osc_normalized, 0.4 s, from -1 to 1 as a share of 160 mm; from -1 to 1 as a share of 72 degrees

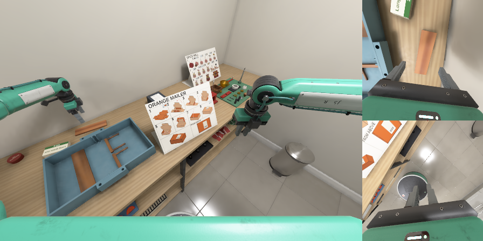R 458 -259 1085, 0 0 -100, 0 -100 0, 22. L 674 610 980, -1 0 -100, 87 50 0, 90. Base. Head 0 46. Camera 135 0 1494, 70 0 -72, 0 -100 0

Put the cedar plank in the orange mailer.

[0.000, 0.000, 0.000, 0.000, 0.000, 0.000, 0.60, 0.026, 0.011, -0.257, -0.002, -0.001, -0.010, -0.63, 0.000, 0.000, 0.000, 0.000, 0.000]
